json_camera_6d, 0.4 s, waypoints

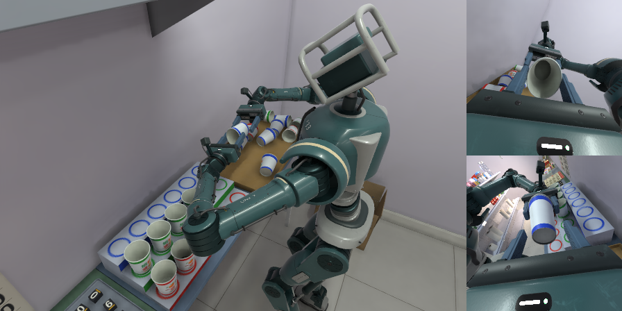R 36 -105 1112, -40 75 -53, -84 -8 53, 74. L 5 -73 1062, 42 -67 61, 85 5 -53, 60. Base. Camera 1703, -1 -80 -60
{"right": {"position": [0.036, -0.105, 1.112], "rotation": [-0.353, -0.661, -0.662, -0.845, -0.079, 0.529], "gripper": 0.074}, "left": {"position": [0.005, -0.073, 1.062], "rotation": [-0.322, -0.742, -0.588, 0.849, 0.048, -0.527], "gripper": 0.060}, "base": [0.000, 0.000, 0.000]}

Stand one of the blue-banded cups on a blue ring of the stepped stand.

{"right": {"position": [0.047, -0.133, 1.166], "rotation": [-0.691, -0.539, -0.481, -0.604, 0.066, 0.794], "gripper": 0.080}, "left": {"position": [-0.055, -0.023, 1.013], "rotation": [-0.422, -0.858, -0.292, 0.812, -0.215, -0.542], "gripper": 0.058}, "base": [-0.001, 0.000, 0.000]}
